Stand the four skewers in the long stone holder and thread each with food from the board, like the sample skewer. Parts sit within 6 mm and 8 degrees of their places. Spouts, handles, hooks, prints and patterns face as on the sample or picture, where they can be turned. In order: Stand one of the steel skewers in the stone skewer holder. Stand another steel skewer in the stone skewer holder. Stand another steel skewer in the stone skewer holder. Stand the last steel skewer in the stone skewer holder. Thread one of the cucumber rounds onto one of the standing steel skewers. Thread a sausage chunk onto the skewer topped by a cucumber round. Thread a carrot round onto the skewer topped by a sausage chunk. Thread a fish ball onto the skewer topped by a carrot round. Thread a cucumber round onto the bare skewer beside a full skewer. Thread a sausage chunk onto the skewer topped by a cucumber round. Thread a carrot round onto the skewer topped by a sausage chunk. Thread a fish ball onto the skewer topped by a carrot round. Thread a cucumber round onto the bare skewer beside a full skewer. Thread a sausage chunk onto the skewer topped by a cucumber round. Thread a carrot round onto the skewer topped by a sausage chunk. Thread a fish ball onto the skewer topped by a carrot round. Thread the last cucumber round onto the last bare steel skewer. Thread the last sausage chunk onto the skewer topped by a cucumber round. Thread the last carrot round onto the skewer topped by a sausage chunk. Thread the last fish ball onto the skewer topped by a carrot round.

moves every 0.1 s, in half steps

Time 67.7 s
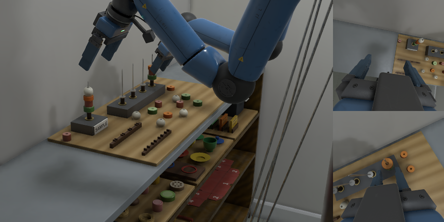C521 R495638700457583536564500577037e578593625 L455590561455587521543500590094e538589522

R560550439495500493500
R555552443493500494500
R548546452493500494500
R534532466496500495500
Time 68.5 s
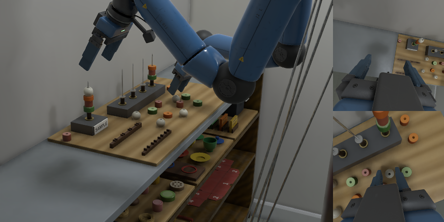C521 R510651685463587531564500577037e591594613 L455590561455587521543500590094e538589522

R500506500
R500516500
R500524500
R500528500500500500487
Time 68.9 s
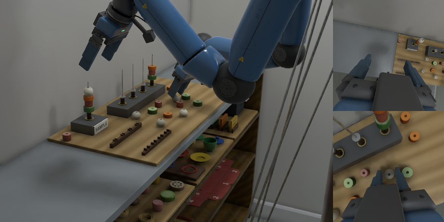C521 R510655685463588531564500577037e591594613 L455590561455587521543500590094e538589522

R500524500
R500518500
R500510500
hold
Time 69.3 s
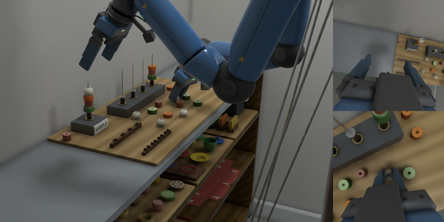C521 R510658685463587531564500577027e590594614 L455590561455587521543500590094e538589522

hold
hold
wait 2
R502492499
R500476500
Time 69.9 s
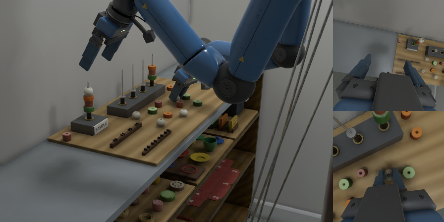C521 R510657685463587531564500577027e590594614 L455590561455587521543500590094e538589522

R497448503
R495426504
R486414514
R475410524
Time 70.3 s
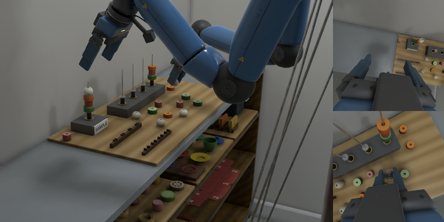C521 R508640687463587531564500577027e589594615 L455590561455587521543500590094e538589522

R466414534
R457422544
R451430551
R447438552
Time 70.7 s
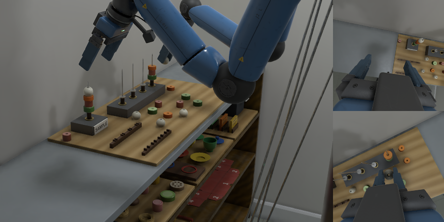C521 R498623697463587531564500577027e578593625 L455590561455587521543500590094e538589522

R445450553
R449464552
R463478538
R478488521
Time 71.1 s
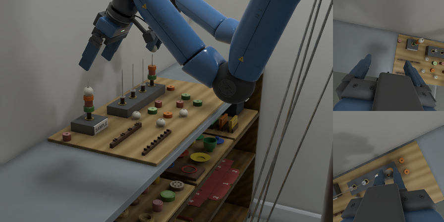C521 R488617707463588531564500577027e566588636 L455590561455587521543500590094e538589522

R491494510
hold
hold
hold
